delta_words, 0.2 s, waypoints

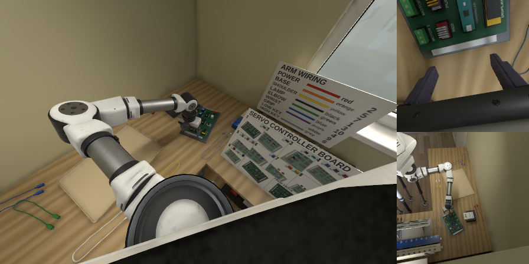R -44 613 432, 0 100 0, 91 0 -42, 84. Base. Head -15 55. Camera 689, 0 82 57, 100 0 0

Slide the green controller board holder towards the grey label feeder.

R down 11 away 1 tipaway 0
